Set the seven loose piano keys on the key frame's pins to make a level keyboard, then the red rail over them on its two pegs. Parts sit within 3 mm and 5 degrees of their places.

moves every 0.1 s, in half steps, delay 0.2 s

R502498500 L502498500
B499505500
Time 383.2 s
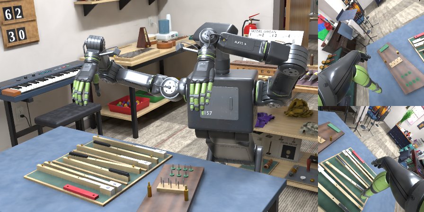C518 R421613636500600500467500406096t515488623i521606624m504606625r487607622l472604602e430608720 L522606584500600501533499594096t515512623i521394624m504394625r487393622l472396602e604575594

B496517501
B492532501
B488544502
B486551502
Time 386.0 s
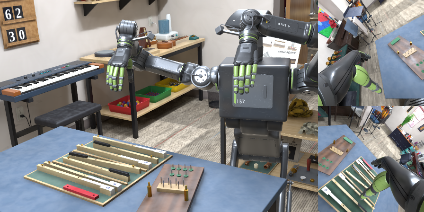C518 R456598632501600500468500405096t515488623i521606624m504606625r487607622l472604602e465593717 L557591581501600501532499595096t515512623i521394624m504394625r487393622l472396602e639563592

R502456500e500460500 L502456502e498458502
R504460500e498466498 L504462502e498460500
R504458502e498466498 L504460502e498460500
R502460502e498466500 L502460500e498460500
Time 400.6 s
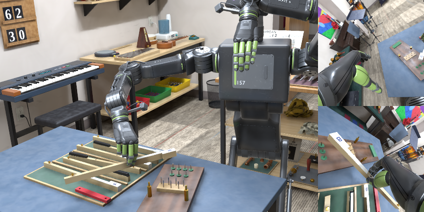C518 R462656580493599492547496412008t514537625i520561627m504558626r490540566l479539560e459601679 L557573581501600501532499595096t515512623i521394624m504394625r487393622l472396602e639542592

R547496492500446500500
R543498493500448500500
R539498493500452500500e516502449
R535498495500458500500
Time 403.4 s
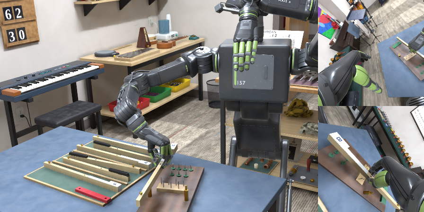C518 R487657575502598482599496486008t514537625i520561627m504558626r490540566l479539560e466607657 L557573581501600501532499595096t515512623i521394624m504394625r487393622l472396602e639542592

R502522502498500500500
R502518502
R504512502
R504502500
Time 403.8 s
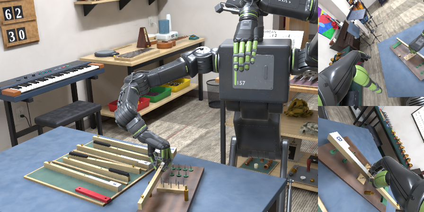C518 R487662575502598479599496488008t514537625i520561627m504558626r490540566l479539560e465607658 L557573581501600501532499595096t515512623i521394624m504394625r487393622l472396602e639542592

hold
hold
hold
hold
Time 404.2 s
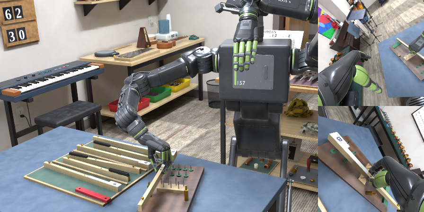C518 R487663575502598479599496487008t514537625i520561627m504558626r490540566l479539560e466608658 L557573581501600501532499595096t515512623i521394624m504394625r487393622l472396602e639542592

R502498502
R502500500
R502500500
R504502500
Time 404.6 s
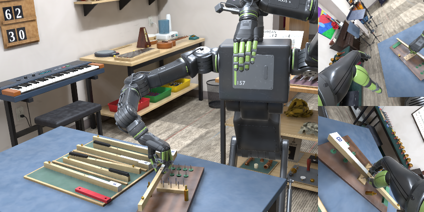C518 R487663575502598479599496487008t514537625i520561627m504558626r490540566l479539560e466608658 L557573581501600501532499595096t515512623i521394624m504394625r487393622l472396602e639542592

R502504502502498500500
R502506502
R502506500502500500500
hold
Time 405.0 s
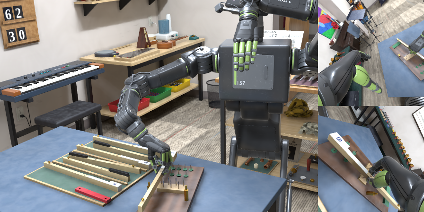C518 R487664575502598480599496488008t514537625i520561627m504558626r490540566l479539560e466609657 L557573581501600501532499595096t515512623i521394624m504394625r487393622l472396602e639542592

hold
hold
hold
hold
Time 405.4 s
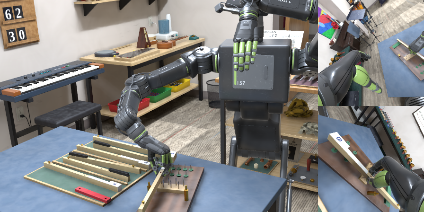C518 R487665575502598481599496488008t514537625i520561627m504558626r490540566l479539560e466609657 L557573581501600501532499595096t515512623i521394624m504394625r487393622l472396602e639542592

hold
R504498504
R504500504496502500500
R504504504494502502500
R502506504492500501500t499501499m500498499
R502506502492500501500i500497499m501497499
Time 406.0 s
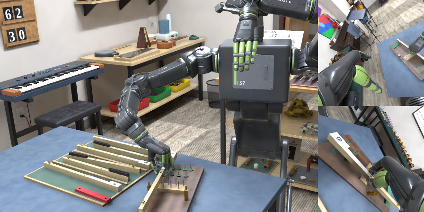C518 R487666575502598480599496487008t514536625i520561627m504558626r490540566l479539560e466610658 L557573581501600501532499595096t515512623i521394624m504394625r487393622l472396602e639542592

R502510502498500502500m501496498
R502514500504500500500t499504499i499498499m501494498
R502516500506500498500t500506499m500493497
R502514500506500498500t500508499m500492497
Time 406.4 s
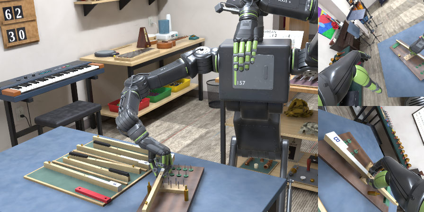C518 R487668575501597476599496487009t514535624i520560626m504558626r490540566l479539560e465611660 L557573581501600501532499595096t515512623i521394624m504394625r487393622l472396602e639542592

R500512502
hold
Rt499504498m500502500
Rt498505497
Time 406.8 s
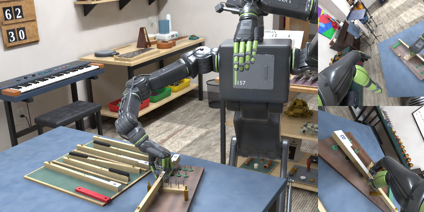C518 R487670575502598479599495487008t515535625i519560626m504556625r490540566l479539560e467612657 L557573581500600501532499595096t515512623i521394624m504394625r487393622l472396602e639542592

Rt498506496m500503500
Rt498507497i499498499
Rt499508497m500502501
Rt499508499
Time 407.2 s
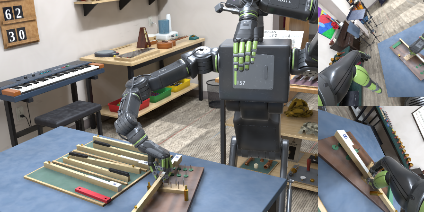C518 R487670575502598479599495487008t515536624i519561626m504557625r490540566l479539560e467612657 L557573581501600501532499595096t515512623i521394624m504394625r487393622l472396602e639542592

R506506504502498502500
R506504504502492502500
R504502502502486502500
R504500502502484502500
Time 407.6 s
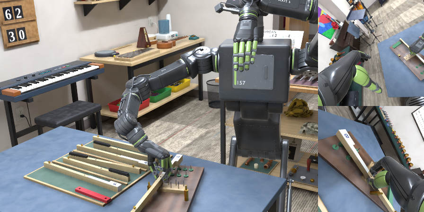C518 R487670575503598479599495488008t515537624i517562626m503558626r490540566l479539560e467612657 L557573581501600501532499595096t515512623i521394624m504394625r487393622l472396602e639542592

R506496502502484502500
hold
R506498504
hold
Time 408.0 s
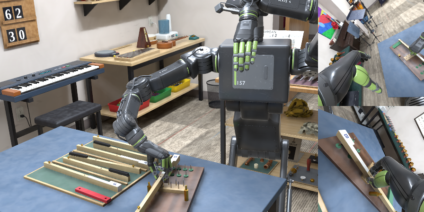C518 R486670574504598480600495496008t515538624i517563626m503558626r490540566l479539560e468612654 L557573581501600501532499595096t515512623i521394624m504394625r487393622l472396602e639542592

Rt497499500m501498499
Ri500497499m501496499
Rt497499500m502494498
Rt498501499m502494498
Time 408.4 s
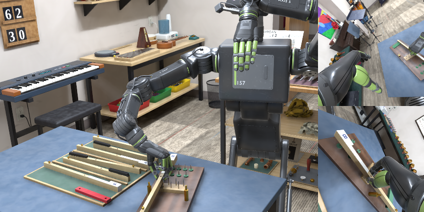C518 R486669575504598480600495498008t515537625i517562626m503559626r490540566l479539560e468612654 L557573581501600501532499595096t515512623i521394624m504394625r487393622l472396602e639542592

Rt498503498m501494498
Rt499506497i499499499
R502500504502500504500
R504498502502502506500
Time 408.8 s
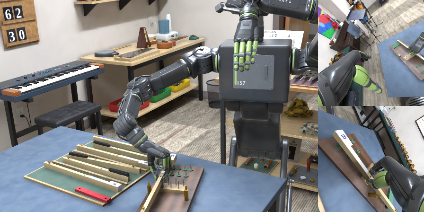C518 R487669574504598480600495498009t513534625i517560625m505556625r490540566l479539560e469612654 L557573581501600501532499595096t515512623i521394624m504394625r487393622l472396602e639542592

R504498502498502506500
R504498504494500504500
R502502504
R502506502498500502500
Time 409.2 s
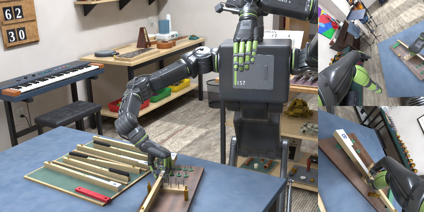C518 R487669575501598479600498497009t513534624i517560624m505556625r490540566l479539560e468611655 L557573581501600501532499595096t515512623i521394624m504394625r487393622l472396602e639542592

R502510502
R502512502t500504501m499502500
R502514502t500507500
Rt501510500i500499499m498504500
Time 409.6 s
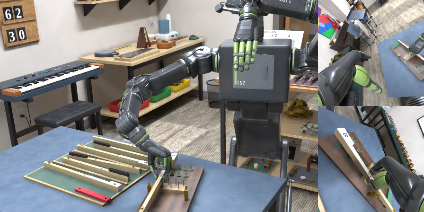C518 R487669575501597476600498497009t513534624i517560624m505556625r490540566l479539560e467612656 L557573581501600501532499595096t515512623i521394624m504394625r487393622l472396602e639542592

Rt502512498m499504501
Rt502513497
Rt502513495m501503502
hold
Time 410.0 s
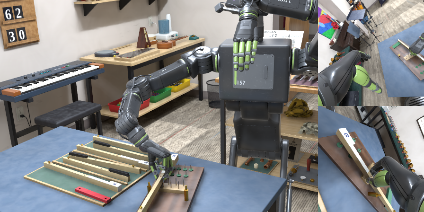C518 R487670575501597476600498497008t514536626i516562624m503558625r490540566l479539560e468612656 L557573581501600501532499595096t515512623i521394624m504394625r487393622l472396602e639543592

hold
hold
R506506504502496504500
R506502502504494506500
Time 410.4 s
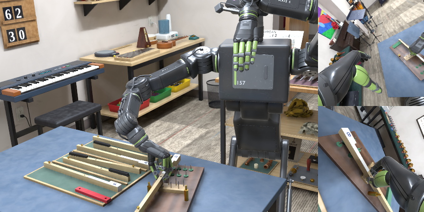C518 R486670574501597476600498497008t515538625i516563624m503558625r490540566l479539560e468612656 L557573581501600501532499595096t515512623i521394624m504394625r487393622l472396602e639543592

R506500502504494506500
R506498502502494506500
R506498502502496504500
hold
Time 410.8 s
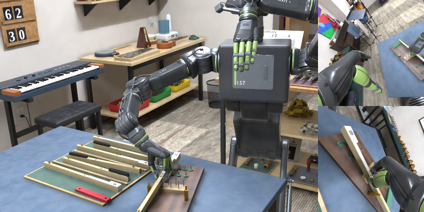C518 R486669574500597477600500499008t516539624i516563625m503559626r490540566l479539560e468611655 L557573581501600501532499595096t515512623i521394624m504394625r487393622l472396602e639542592

Rt497497500m501496499
Rt496495500m502493498
Rt496494500m502492497
Rt496497499m502493497
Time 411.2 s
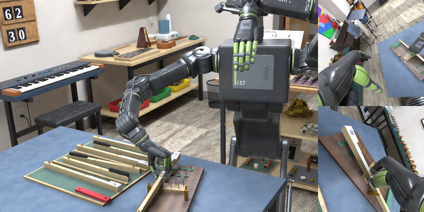C518 R486669574499597477600501500008t516538624i516563625m503559626r490540566l479539560e468611655 L557573581501600501532499595096t515512623i521394624m504394625r487393622l472396602e639542592

Rt498502499i500499499
Rt500507498m500497498
hold
R500500504500494500500
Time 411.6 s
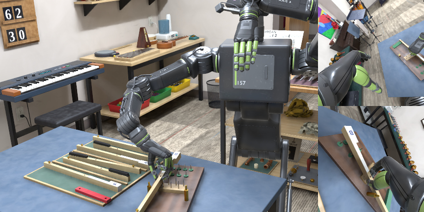C518 R487669574499597477600501500011t512531624i517560624m505555625r490540566l479539560e468611654 L557573581501600501532499595096t515512623i521394624m504394625r487393622l472396602e639542592

R502498502500490500500
R504498500500490502500t501507500m499502501
R506496500500490502500t502510500m499504502
R506496502494492502500t502511499m499505502e498492498
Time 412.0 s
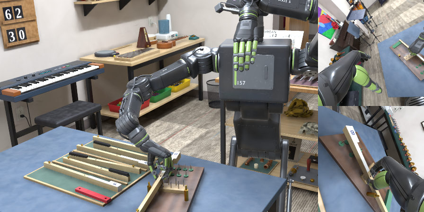C518 R487669574500597477600501504010t513533624i517561624m504556625r490540566l479539560e469611653 L557573581501600501532499595096t515512623i521394624m504394625r487393622l472396602e639542592

R506498502490496503500t503515498m500505502
R506498504488498505500t503516496m501503501
R508500505488500503500t502516494m502501500
R510504505492500501500
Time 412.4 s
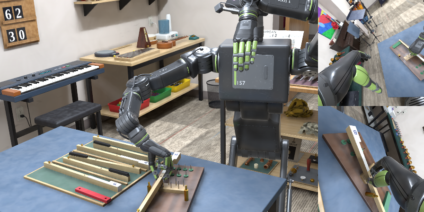C518 R486669574500596473600503508010t515536626i516563624m503559626r490540566l479539560e468610654 L557573581501600501532499595096t515512623i521394624m504394625r487393622l472396602e639542592

R510508505t498499498m500497499
R508512503t497497497m500495498
R508514503t496496497m500494498 L504498500
R504514502t496501496
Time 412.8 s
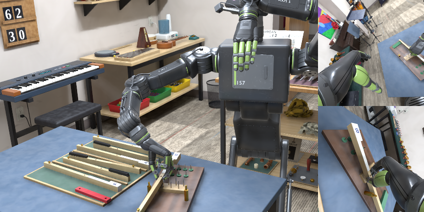C518 R487669574498594467600504508009t516535625i517562624m504557625r490540566l479539560e466611657 L557573581501600501532499595096t515512623i521394624m504394625r487393622l472396602e639542592

Rt497506498i500499499m501499501
Rt498510499m502504503
hold
hold
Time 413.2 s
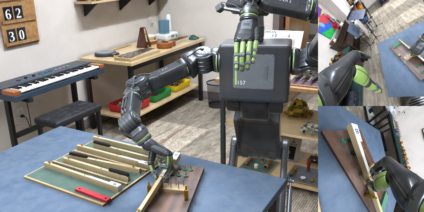C518 R488669574499594467600504508010t514531623i517560623m504553624r490540566l479539560e467611657 L557573581500600501532499595096t515512623i521394624m504394625r487393622l472396602e639542592

Ri500498499m500503500
Rm499503500
Ri500497498m499504500
hold
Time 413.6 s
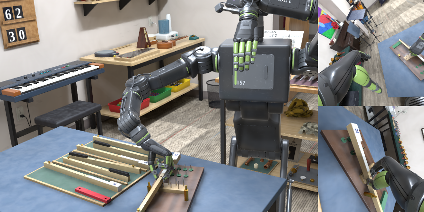C518 R487669574499594467600504508010t514534624i517561623m504556624r490540566l479539560e467611657 L557573581501600501532499595096t515512623i521394624m504394625r487393622l472396602e639543592

R504508500502494498500t498506498m500505503
R502504500502490494500m501504503
R502500500501490492500
R502496500500490494500m501500500
